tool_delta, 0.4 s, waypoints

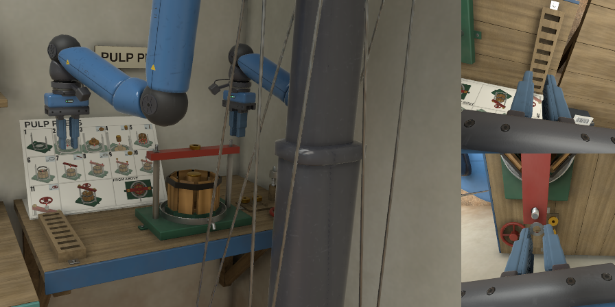R 34 270 1430, 0 100 0, -68 0 74, 19. L -387 268 1164, 1 100 0, -85 0 -53, 18. Base. Camera 1270, 1 23 97, 100 -5 0

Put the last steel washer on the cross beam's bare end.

R506501499500500495482 L500500500499500500500 B500500500
